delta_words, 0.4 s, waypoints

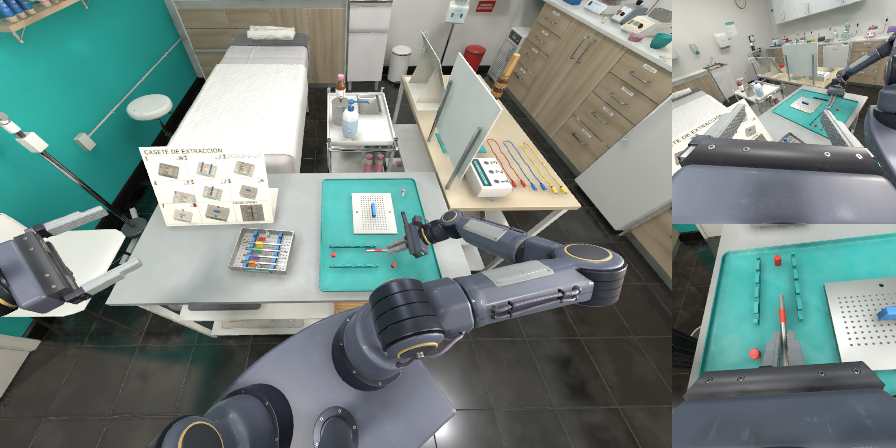R 193 742 409, -74 67 -1, -1 0 100, 9. L -380 349 213, 68 16 71, 66 27 -70, 110. Base. Head -32 55. Camera 786, 0 82 57, 100 0 0

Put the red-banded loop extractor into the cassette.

R left 71 up 45 away 10 cw 1 close 8 L right 0 B500500500
